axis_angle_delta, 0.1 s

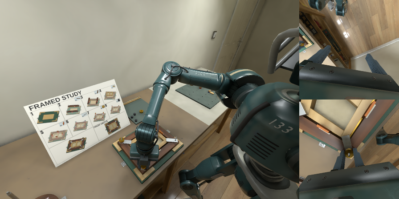R 464 -19 858, 0 0 -100, -100 5 0, 25. L 349 290 1057, 0 0 -100, 0 100 0, 110. Base. Camera 482 296 1432, -6 -82 -57, -100 3 6

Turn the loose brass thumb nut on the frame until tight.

right position: 0.0 0.0 0.0; rotation: 0.00 0.00 1.00 18.8; gripper: 3.5
left position: 0.0 0.0 0.0
base: 0.0 0.0 0.0
